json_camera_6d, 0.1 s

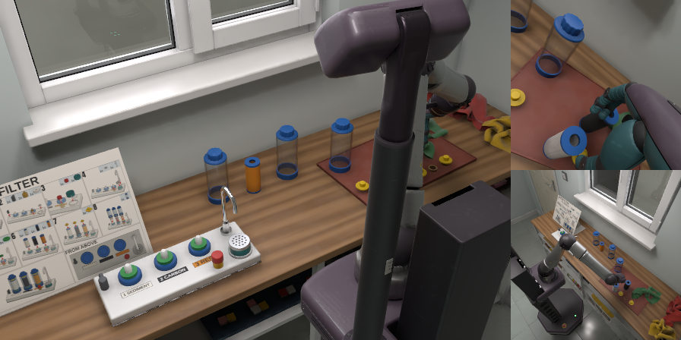R 447 -88 1563, 4 80 60, -47 -52 71, 58, tips 15 10 124, 24 83 126, 6 84 125, -10 40 66, -21 39 60. Base. Camera 1868, -4 -79 -61
{"arm": {"position": [0.447, -0.088, 1.563], "rotation": [-0.880, 0.315, -0.355, -0.473, -0.517, 0.713], "gripper": 0.058, "thumb": [0.015, 0.010, 0.124], "index": [0.024, 0.083, 0.126], "middle": [0.006, 0.084, 0.125], "ring": [-0.010, 0.040, 0.066], "little": [-0.021, 0.039, 0.060]}, "base": [0.000, 0.000, 0.000]}

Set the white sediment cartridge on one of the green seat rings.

{"arm": {"position": [0.447, -0.073, 1.573], "rotation": [-0.876, 0.316, -0.364, -0.481, -0.520, 0.706], "gripper": 0.059, "thumb": [0.015, 0.010, 0.124], "index": [0.024, 0.084, 0.126], "middle": [0.006, 0.084, 0.126], "ring": [-0.010, 0.040, 0.066], "little": [-0.022, 0.039, 0.059]}, "base": [0.000, 0.000, 0.000]}
